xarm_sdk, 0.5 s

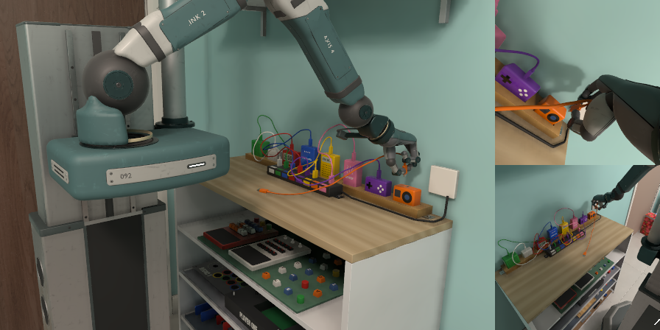R 233 656 105, 19 28 -94, 12 95 30, 1, tips 18 34 106, 19 57 108, 7 44 63. Base. Camera 817 -266 376, -78 58 -24, 59 81 1
arm.set_servo_cartesian([233.0, 655.8, 104.9, 162.2, 8.4, 170.3])
arm.set_gripper_position(11)
arm.move_thumb(17.5, 34.5, 106.0)
arm.move_index(19.1, 56.9, 107.9)
arm.move_middle(6.5, 44.5, 63.4)
base.move(0.0, 0.0, 0.0)

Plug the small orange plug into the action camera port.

arm.set_servo_cartesian([232.7, 677.9, 102.2, 159.4, 12.0, 172.6])
arm.set_gripper_position(1)
arm.move_thumb(18.3, 44.6, 101.1)
arm.move_index(20.4, 47.9, 102.9)
arm.move_middle(6.5, 45.5, 62.4)
base.move(-0.1, 0.0, 0.0)
